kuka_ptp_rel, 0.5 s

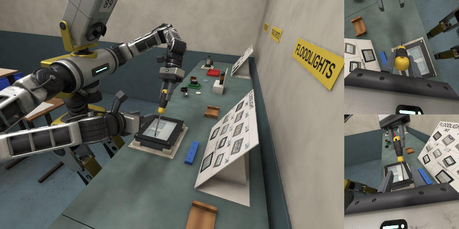R joints 35 82 -40 126 -35 39 -74, 372 -148 238, 23 93 -28, 97 -21 9, 46. L joints 118 31 -107 102 -48 60 -67, 402 3 249, -9 -48 -87, -81 54 -22, 32. Torso joints 379. Base. Camera 613 -647 566, -23 83 -50, 96 28 4

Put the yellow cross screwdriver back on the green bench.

R: PTP_REL {A1 15.10, A2 -12.89, A3 -13.88, A4 4.98, A5 -26.99, A6 -8.11, A7 27.51}
L: PTP_REL {A1 -0.53, A2 9.81, A3 -1.81, A4 7.11, A5 4.76, A6 -7.33, A7 8.94}
L: GRIP(0.3)
